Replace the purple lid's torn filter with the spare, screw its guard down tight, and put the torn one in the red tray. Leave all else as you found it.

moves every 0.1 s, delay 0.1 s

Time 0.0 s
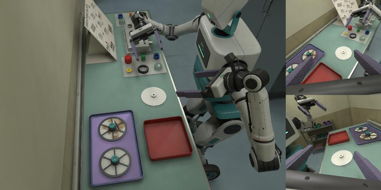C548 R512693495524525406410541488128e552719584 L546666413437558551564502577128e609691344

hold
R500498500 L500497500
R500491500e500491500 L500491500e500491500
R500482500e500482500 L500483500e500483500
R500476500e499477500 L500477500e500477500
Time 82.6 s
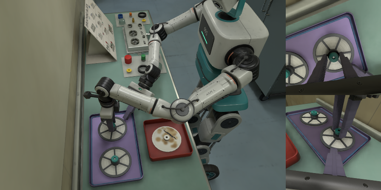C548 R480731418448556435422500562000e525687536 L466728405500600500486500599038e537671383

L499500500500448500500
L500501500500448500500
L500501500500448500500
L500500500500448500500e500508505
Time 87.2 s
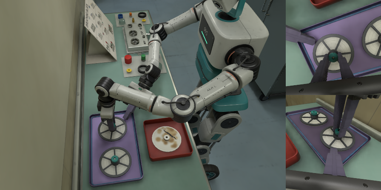C548 R480731418448556435422500562000e525687536 L466728405500600500494500400027e536664380

L499501499500500500510
hold
hold
hold
hold
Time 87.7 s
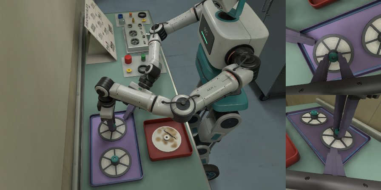C548 R480731418448556435422500562000e525687536 L466728405500600500494500400037e536664380

hold
L500500501500497500500
L500500501500486500500e501505501
L500500501500473500500
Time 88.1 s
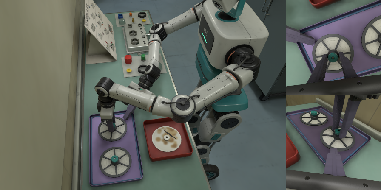C548 R480731418448556435422500562000e525687536 L466728405500600500498500400037e536664380

L500500501500460500500
L499500500500452500500
L499500500500449500500
L500501499500448500500
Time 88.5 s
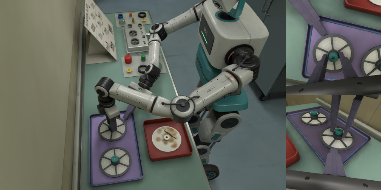C548 R480731418448556435422500562000e525687536 L466728405500600500565500424037e536666381

L500501500500447500500
L500500500500447500500
L500500500500448500500
L500500500500448500500
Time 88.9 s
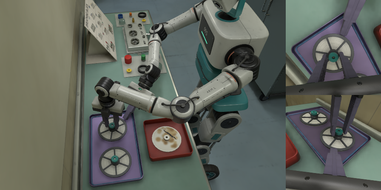C548 R480731418448556435422500562000e525687536 L466728405500600500599500483037e536667381

L499500500500448500500
L499501500500448500500
L500501500500448500500e501508502
L500500500500448500500
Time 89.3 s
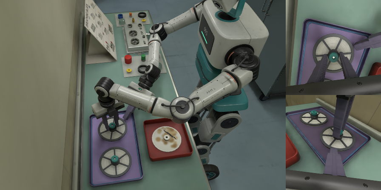C548 R480731418448556435422500562000e525687536 L466728405500600500575500566037e537669382

L500500500500448500500
L500500500500447500500
L500501500500447500500
L500501500500448500500
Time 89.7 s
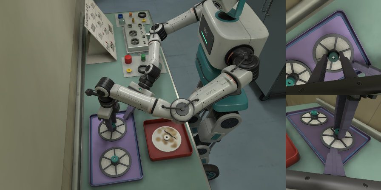C548 R480731418448556435422500562000e525687536 L466728405500600500516500599037e537671382

L500500500500448500500
L499500500500448500500
L500500500500448500500
L500501500500448500500
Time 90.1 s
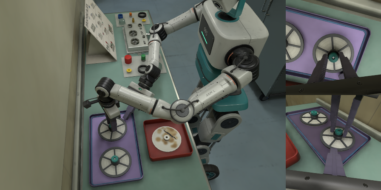C548 R480731418448556435422500562000e525687536 L466728405500600500433500575037e537673383

L500500500500448499500e499507506
L499500500500449499500
L500501500500458500500
L500501499499469500500
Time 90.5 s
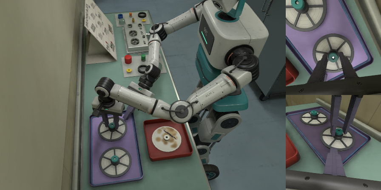C548 R480731418448556435422500562000e525687536 L466728405500600500402500518037e537675385

L500500499500483500500
L499500501500495500500
hold
L500500500500500500480
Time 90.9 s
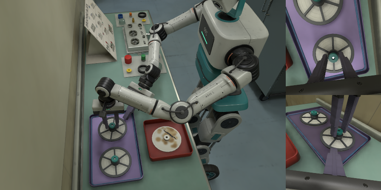C548 R480731418448556435422500562000e525687536 L466728405500600500400500496037e537676385

hold
hold
hold
L500501500500503500500
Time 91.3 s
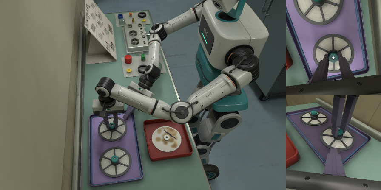C548 R480731418448556435422500562000e525687536 L466728405500600500400500496028e537676385

L500501500500514500500
L500501500500527500500
L500501500500539500500
L500501500500546500500
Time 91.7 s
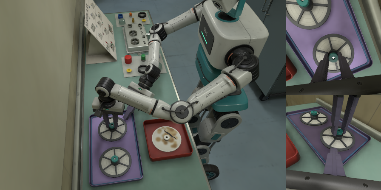C548 R480731418448556435422500562000e525687536 L466728405500600500403500524027e537675384

L500501500500548500500
L500501500500549500500
L500501500500549500500
L500501500500549500500
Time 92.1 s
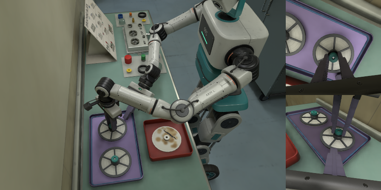C548 R480731418448556435422500562000e525687536 L466728405500600500452500588027e537672383

L500501500500549500500
L500501500500550500500
L500501499500550500500e501499499
L500501499500549500500
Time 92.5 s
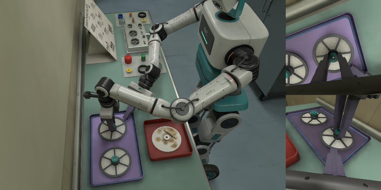C548 R480731418448556435422500562000e525687536 L466728405500600500516500599027e537670382

L500501499500549500500
L500501499500549500500
L500501499500549500500
L500501499500549500500
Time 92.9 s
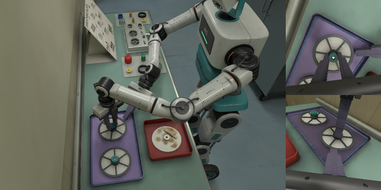C548 R480731418448556435422500562000e525687536 L466728405500600500584500555027e536669381

L500501499500549500500
L500501499500550500500
L500501499500550500500
L500501499500548500500
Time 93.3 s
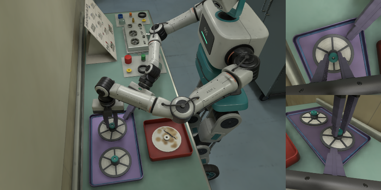C548 R480731418448556435422500562000e525687536 L466728405500600500599500483027e536667381

L499501499500543500500
L499501499500537500500
L499501499500529500500
L499501499500523500500
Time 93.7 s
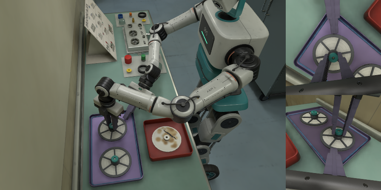C548 R480731418448556435422500562000e525687536 L466728405500600500578500437027e536666380

L499501499500519500500
L499501499500514500500
L499501499500508500500
L500501500500504500500
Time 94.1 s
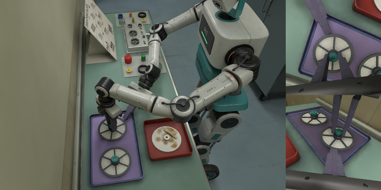C548 R480731418448556435422500562000e525687536 L466728405500600500562500421028e536665380

hold
hold
L500501500500501500517
hold
hold
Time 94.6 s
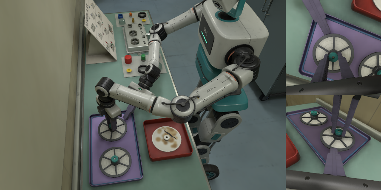C548 R480731418448556435422500562000e525687536 L466728405500600500561500420027e536665380

hold
hold
hold
R500500501 L500496500
R500496501 L500491500
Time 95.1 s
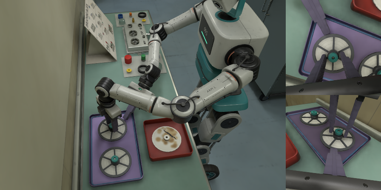C548 R480731418448556435422500562000e525687536 L466728405500600500560500420044e537665380

R499487501500500500540 L499481498499500503535
R499475500500500500540 L500471494496500507500e507493487
R502467503500500500540 L503472480493500510500
R506462507500500500540e491479509 L508483462491500513500
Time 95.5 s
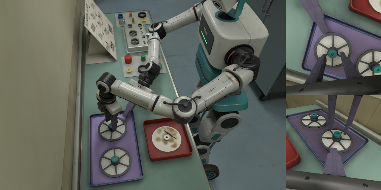C548 R480724419449556435422500562004e523682537 L466719403493600496560501420044e540662374

R509464512500500500540e492481513 L513491451491500514500
R512471515500500500540e494485516 L515494448491500514500
R512480514500500500525e497491514 L514494448491500514500
R508487510 L514493448491500515500
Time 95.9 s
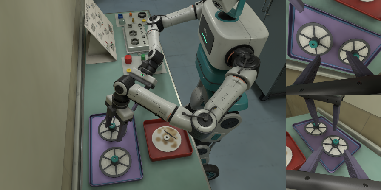C548 R484711423448556435422500562076e521676542 L470715384474595484560503420079e553662360

R504493505 L514493447491500515500
R501498502 L514493447491500514500
L514492448491500514500
L515492449490500514500
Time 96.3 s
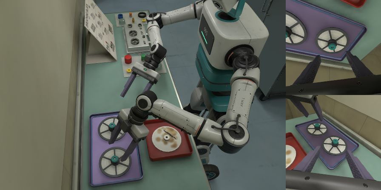C548 R486707426448556435422500562080e521675545 L476712361453584472558506419079e575660347

L514492451491500514500
L513493455492500513500
L511494464493500510500
L507496476496500507500
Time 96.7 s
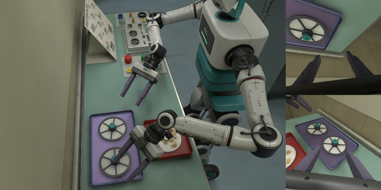C548 R486707426448556435422500562080e521675545 L483708337436566461557507418079e598654342

L503498487498500504500
hold
L500500499
hold
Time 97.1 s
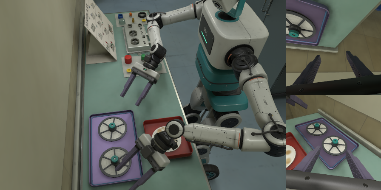C548 R486707426448556435422500562080e521675545 L484707333432562460556508418079e601653341

hold
hold
hold
hold
